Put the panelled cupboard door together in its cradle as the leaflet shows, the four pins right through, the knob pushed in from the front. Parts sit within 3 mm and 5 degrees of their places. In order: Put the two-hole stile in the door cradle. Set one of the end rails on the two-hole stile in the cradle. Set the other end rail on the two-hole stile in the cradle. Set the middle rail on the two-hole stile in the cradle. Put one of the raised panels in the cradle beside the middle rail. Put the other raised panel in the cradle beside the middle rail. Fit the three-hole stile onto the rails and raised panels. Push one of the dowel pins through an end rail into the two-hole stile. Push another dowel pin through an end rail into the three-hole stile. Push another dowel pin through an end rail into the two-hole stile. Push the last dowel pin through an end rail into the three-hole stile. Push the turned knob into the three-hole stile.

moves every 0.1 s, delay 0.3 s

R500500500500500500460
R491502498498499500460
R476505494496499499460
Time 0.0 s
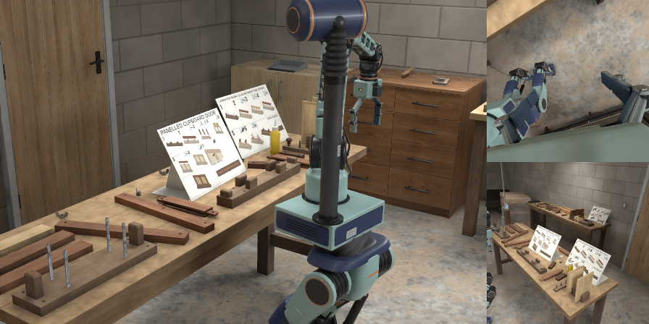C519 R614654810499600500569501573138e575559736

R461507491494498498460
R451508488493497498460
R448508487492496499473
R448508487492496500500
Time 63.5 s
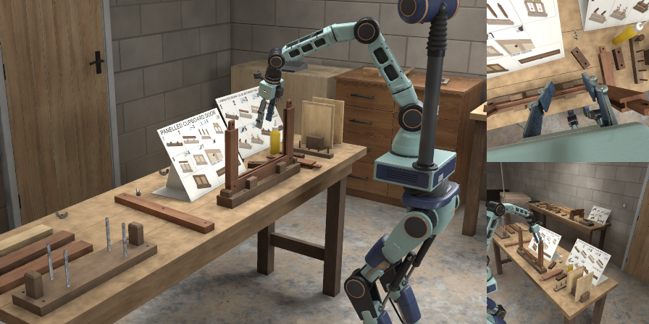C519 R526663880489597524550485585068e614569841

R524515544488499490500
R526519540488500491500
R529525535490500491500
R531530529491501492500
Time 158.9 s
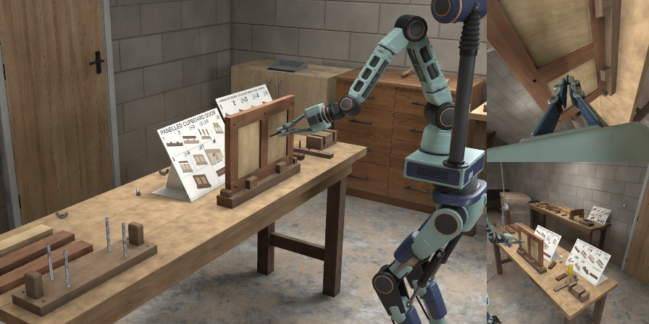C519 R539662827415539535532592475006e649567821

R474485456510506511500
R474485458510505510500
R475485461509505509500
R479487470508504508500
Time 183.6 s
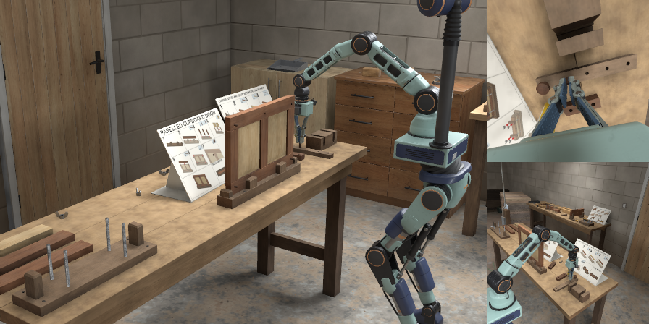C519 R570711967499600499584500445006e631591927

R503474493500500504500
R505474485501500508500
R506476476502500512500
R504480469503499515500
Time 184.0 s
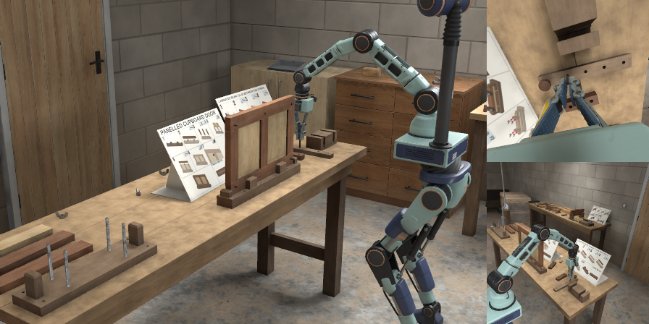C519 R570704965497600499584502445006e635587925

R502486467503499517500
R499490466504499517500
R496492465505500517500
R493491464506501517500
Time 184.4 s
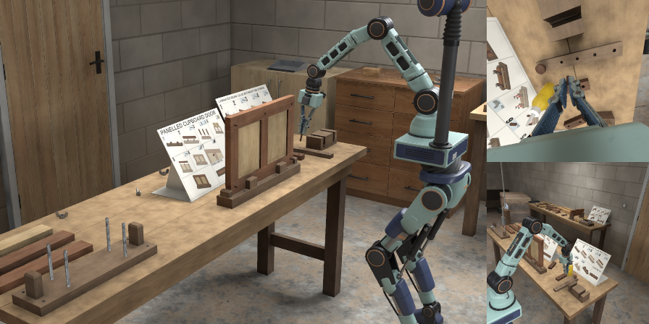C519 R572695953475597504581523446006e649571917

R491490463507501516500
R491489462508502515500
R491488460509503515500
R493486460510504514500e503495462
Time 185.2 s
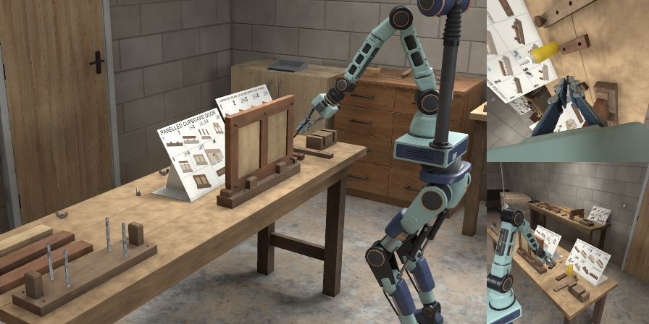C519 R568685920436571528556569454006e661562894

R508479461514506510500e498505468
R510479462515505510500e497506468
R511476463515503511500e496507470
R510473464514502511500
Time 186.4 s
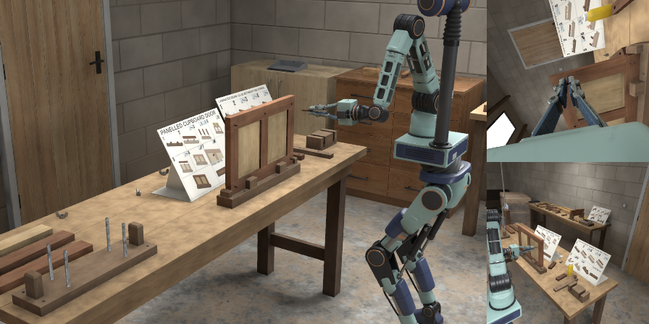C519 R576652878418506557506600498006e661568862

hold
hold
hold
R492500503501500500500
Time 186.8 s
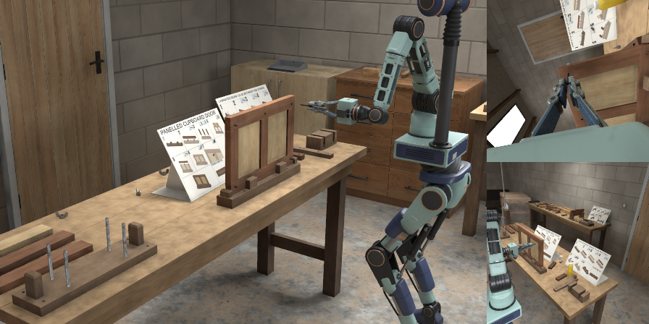C519 R575649876417500555500600500006e660568861

R485500506
R483501507501500499500
R485500507
R491500504
hold
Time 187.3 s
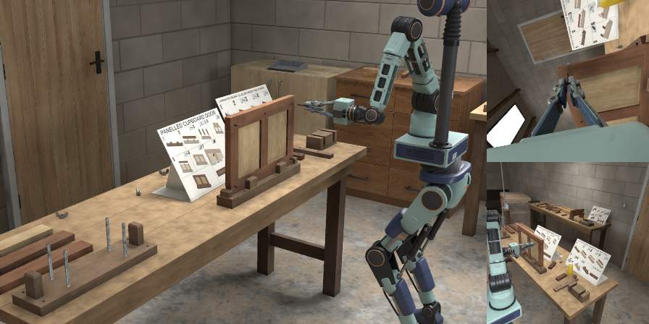C519 R570649878417500556501600501006e658569861

hold
hold
R498500501
R497499503
R496500504499499500500
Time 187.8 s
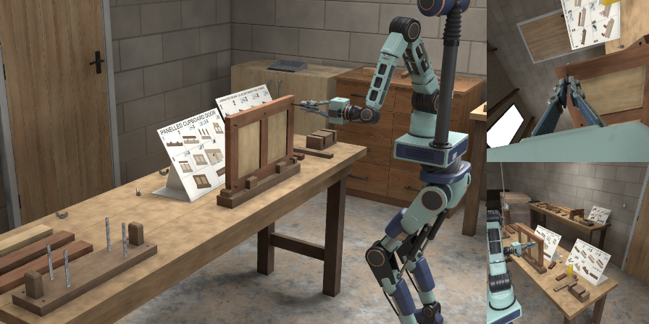C519 R567649879417500555501600501006e657570862

R495500504
R494500504
R492500505
R491499506
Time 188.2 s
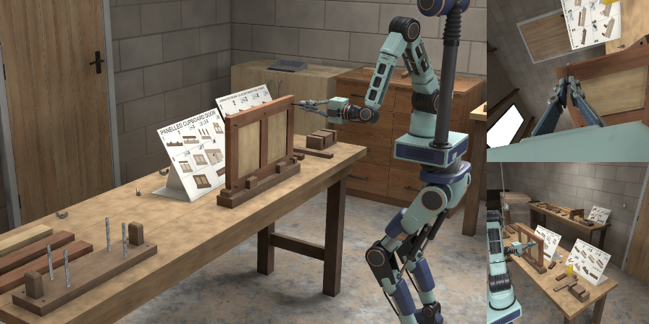C519 R566649880416501555501600501006e656569863

R490499507
R490499507
R490500507
R491500507
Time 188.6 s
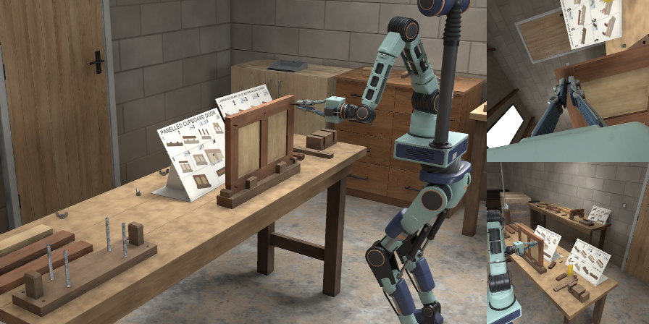C519 R562649882416501555501600500006e655570864

R491499507
R490499507
R491499506
R498499502
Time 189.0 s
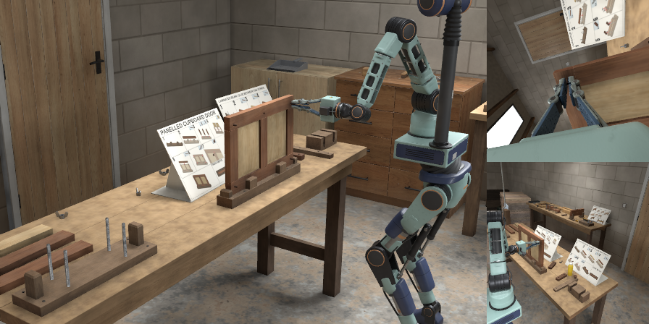C519 R558649885416501555501600500006e653571865

R504500498
R505500497
R504500497
R503499498
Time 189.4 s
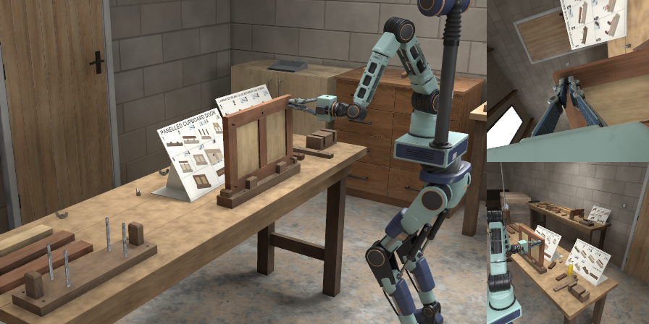C519 R556649887416501555501600500006e653571865

R503499498
hold
hold
hold
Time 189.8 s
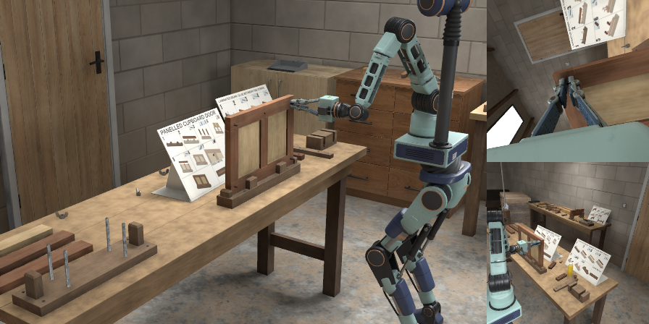C519 R558649886416501555501600500006e653570865

R500499500500500500513
hold
hold
hold
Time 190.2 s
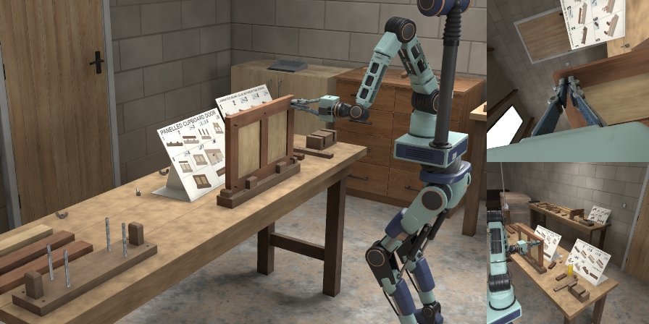C519 R558649886416501555501600500007e653570865

R507502496
R519502489501500499500
R527506491502501495530
R527513504505502490500
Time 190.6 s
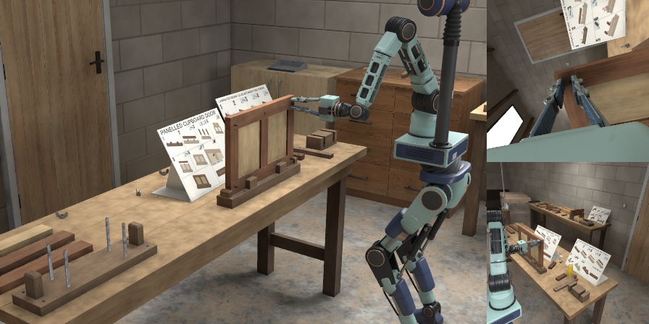C519 R558649885416501555501600500020e654570865

R523519516506502486500
R517521523507502483500
R511521524507501482500
R506521524507500482500
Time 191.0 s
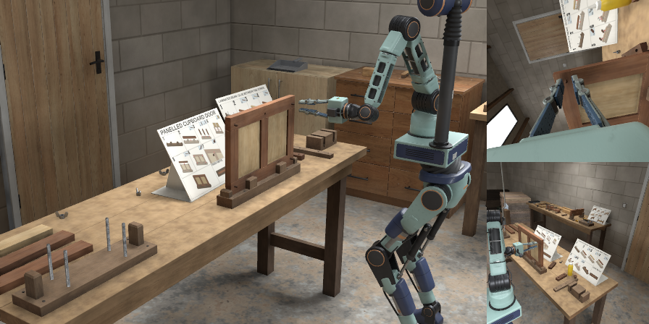C519 R569653885418507556512599505032e658568865

R501519523507499483500
R498517522507498483500
R495515521507496483500
R493513520506495483500
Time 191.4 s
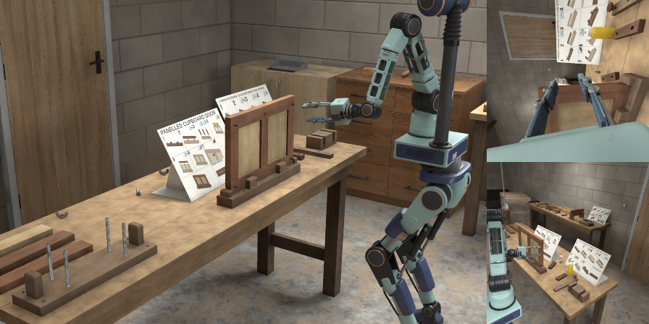C519 R573662895421521558537592516050e659566870

R492512518506494483500
R490509517506492483500e506496510
R489507516506491484500
R489506516505490485500
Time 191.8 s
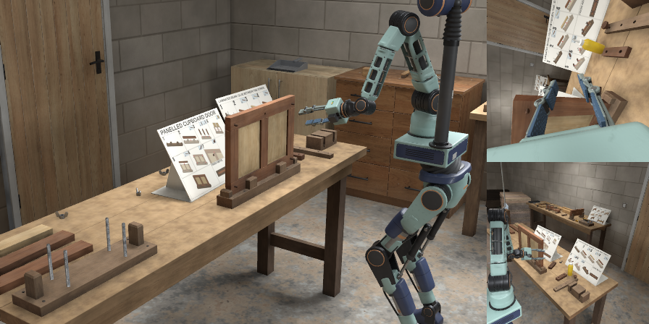C519 R571669904425535556557577529050e659564875

R488504516505490485500
R488502516505489485500
R489501514505488487500
R490500514505487487500
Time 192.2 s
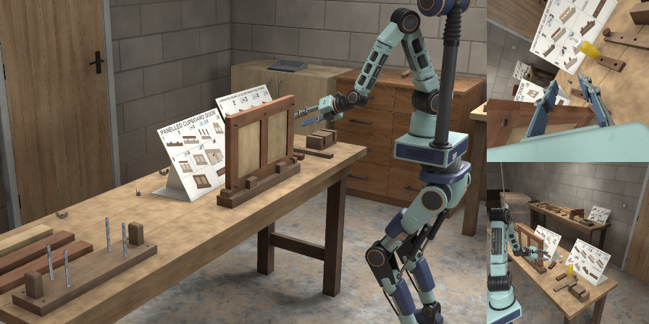C519 R566672911428548550568558544050e661563880

R490498515505486487500
R490497515505486488500
R491496515505486489500
R492495515505485490500
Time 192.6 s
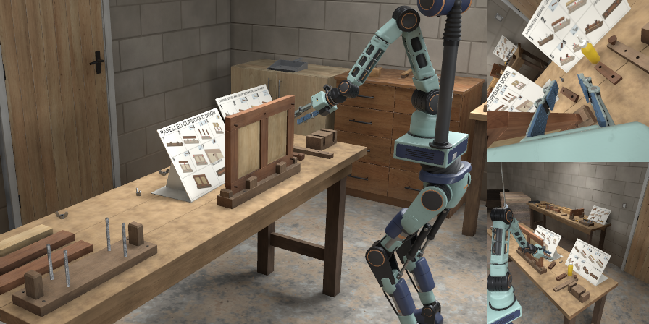C519 R560672917430559541569540561050e663561885

R494495515504485490500
R495495516504485490500
R495495516504484491500
R497496517504484491500
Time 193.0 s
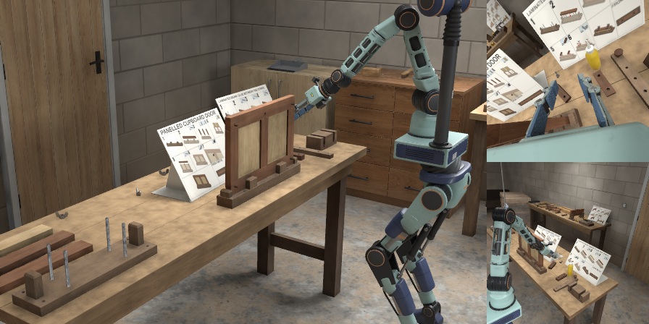C519 R557671924433568530558524578050e664561888

R499496518504483492500
R499496516504483493500
R500496519503483493500
R501498518503482493500
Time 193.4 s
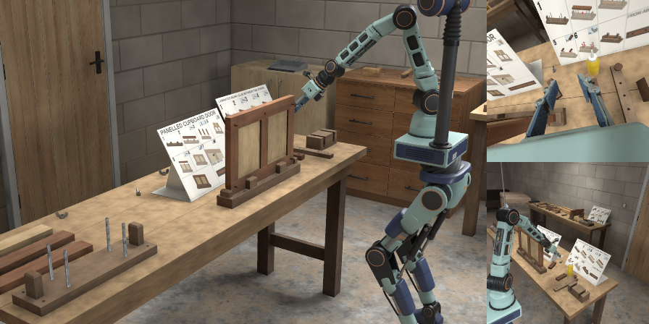C519 R555669931437576518540511591050e663561897

R502500519503483494500
R503501520503483495500
R503503520503482495500
R504505521503482495500
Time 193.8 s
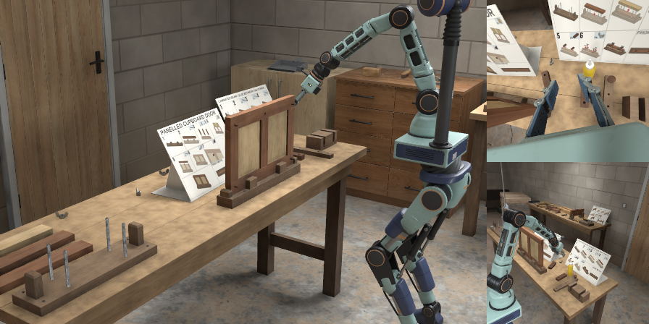C519 R555667939442581506515503599050e662562905

R504507521503482495500
R505508521502482495500
R505510522502482496500
R504512522503482496500e485516520
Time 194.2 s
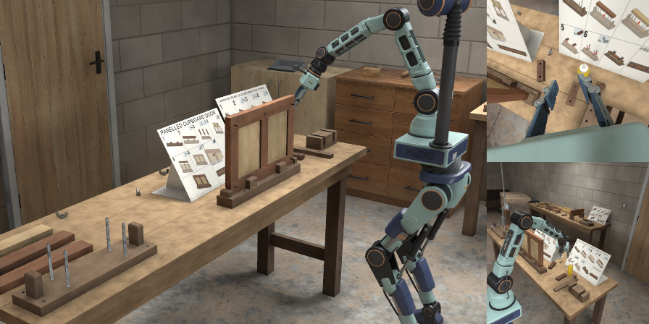C519 R556669948448585495488499599050e657566914

R504515522503482496500e483518520
R503516521502482496500
R503518523502482496500
R502520521502482497500
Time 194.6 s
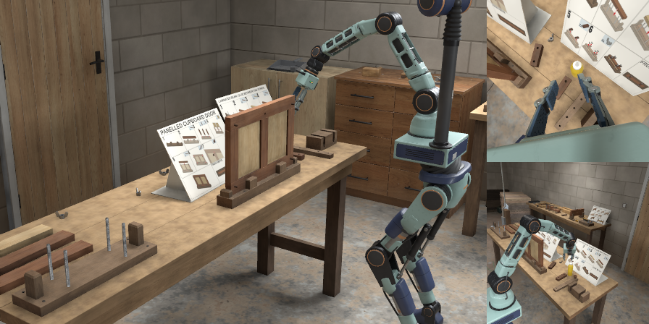C519 R558674958457589485461497592050e651573924

R501522520502482497500
R501524520502482496500
R499528520502482496500
R498530518502484497500
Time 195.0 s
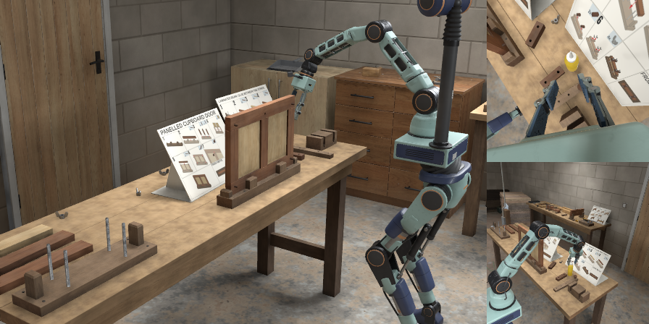C519 R559682967467592476436497577050e644584935

R499530513502488498500
R499528506501494499500
R499521502
R500510500501500500500
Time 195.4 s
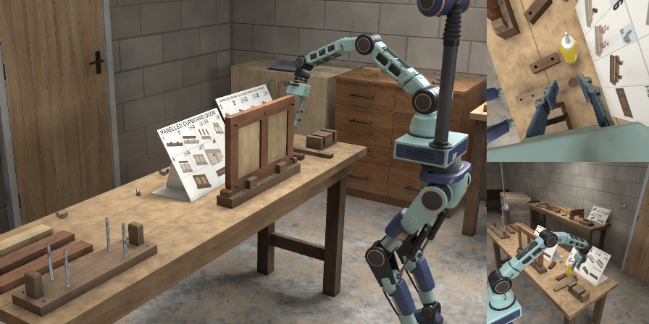C519 R558694975479594472419500558050e636599943

hold
hold
hold
R499506500
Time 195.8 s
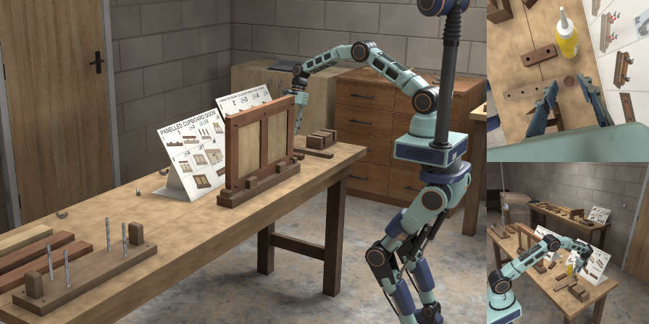C519 R558701976481594472417500555050e635602944

R499513500
R498516500
R499516499499500499500
R499515499
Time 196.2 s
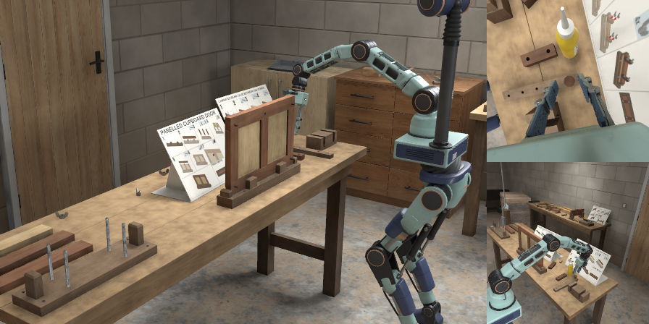C519 R558703976481594472417500555050e634603945

R499514500
R499508500
hold
hold
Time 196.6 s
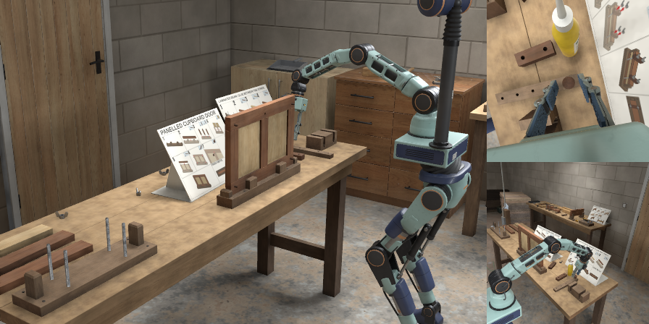C519 R558710976482594471417501555050e633608946

R500500500500500500460
R500500500500500500460
R500500500500500500460
R500500500500500500463
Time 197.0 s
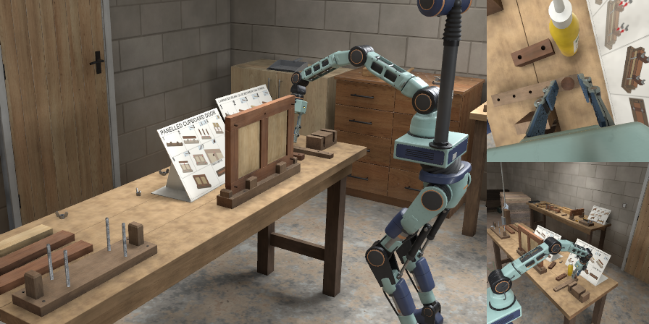C519 R557711976482594471417501555047e633608946

hold
hold
hold
hold
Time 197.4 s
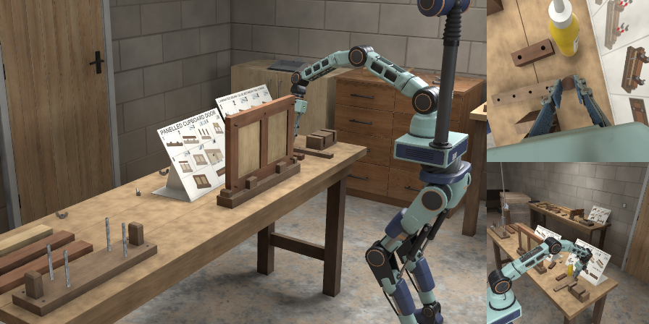C519 R557711976482594471417501555028e633608946

R500489500
R501479499501500500500
R504472492503497500500
R508470482506494500500
R512470472510491500500e511454465
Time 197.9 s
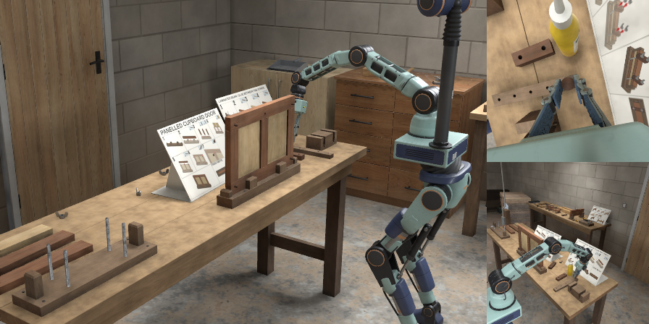C519 R557708976482594471417501555028e634605945

R516470465512489499500
R517474460513488499500
R518478459514488499500
R517480456515488498500
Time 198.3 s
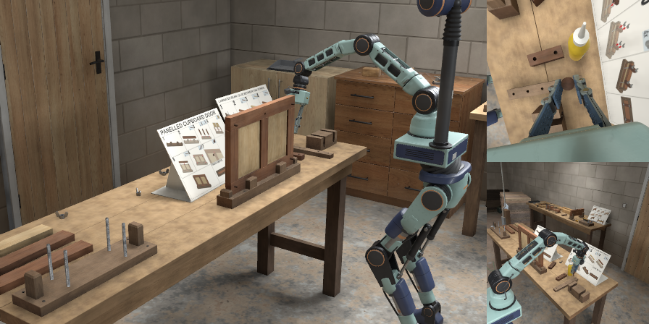C519 R562695967483597481412494546028e639586932

R516481455515489498500
R514483454514489498500
R512485452514489498500
R508487452515489498500
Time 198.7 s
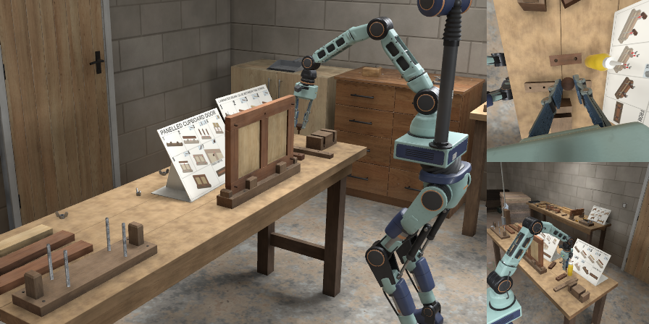C519 R570686948486599500405486527028e649570912

R505489451515490499500
R503491450515490500500
R500492449515489500500
R497492450515489500500
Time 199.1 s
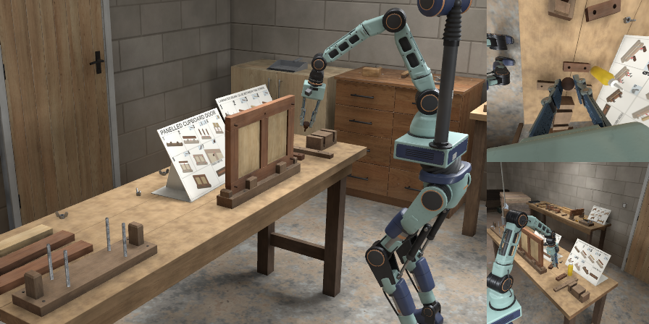C519 R575679927485597520402483507028e658563896

R495493450514489501500
R493493450514489502500
R491492451514489502500
R489490451514488503500e497506472
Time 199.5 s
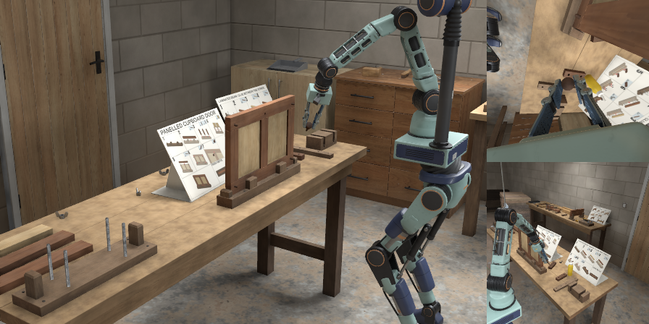C519 R575676905479590539402483487028e661562884

R488488451513488503500e497507471
R487486453513488504500
R486485456513487504500
R484482457513487505500
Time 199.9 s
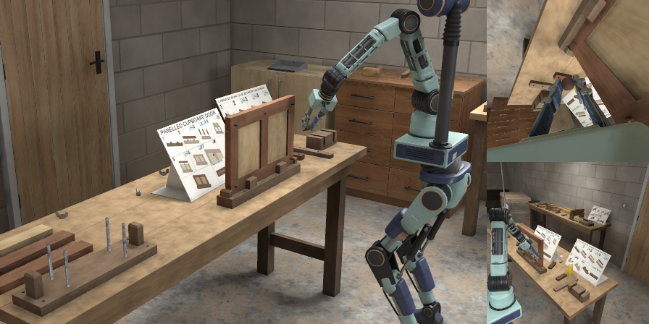C519 R571672884468579552407484466028e660565872

R483479458513487505500
R481479460512487505500
R480479462512487506500
R477479463512487506500
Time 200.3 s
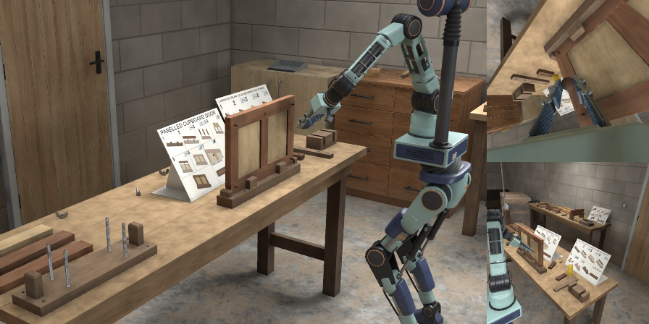C519 R565664864452565559417487446028e658569862

R475479465512487506500
R473481467512487506500
R473484470511487506500
R477489475509489505500
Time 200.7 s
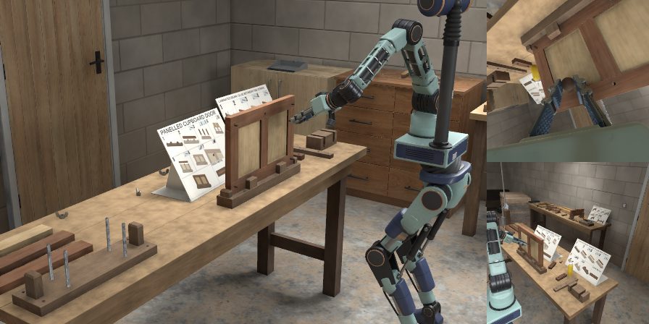C519 R556655847436550559429492430028e657574854

R482493483507492503500
R490496492
R497499498501499501500
hold
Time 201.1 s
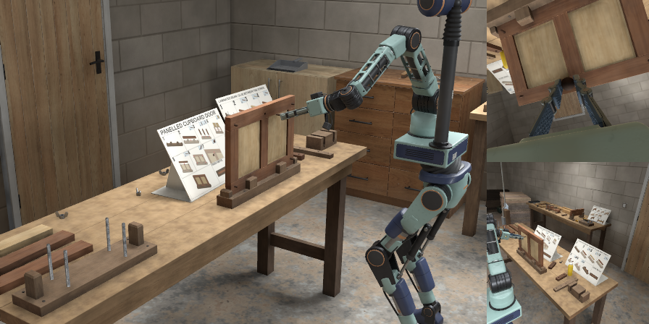C519 R545649835423536553443499418028e654578848

hold
R495501503500500499500
R490502506
R487502508499500498500
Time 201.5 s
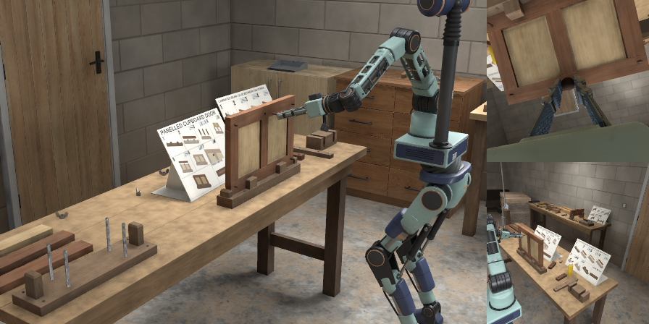C519 R544648834422534552444500417028e654579848

R489502506
R494501503
R498500501500499500500
hold
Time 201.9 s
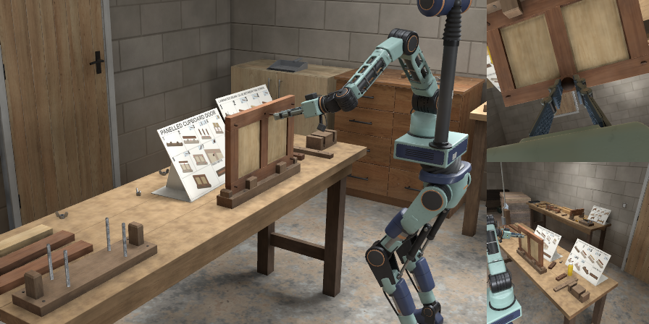C519 R539649836423536552444501417028e652580849

hold
R498500501
R497500502
R496500503
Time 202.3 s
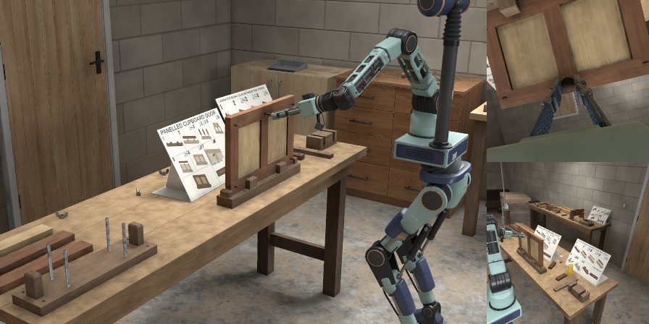C519 R538649837422536551445501416028e652579849

R495500503
R494500504
R493500505
R492500506
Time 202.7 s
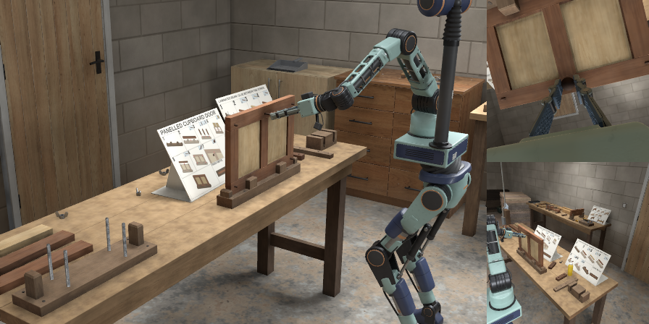C519 R537649837422536552445501417028e651580849

R491499507
R491499507
R491499507
R490500507
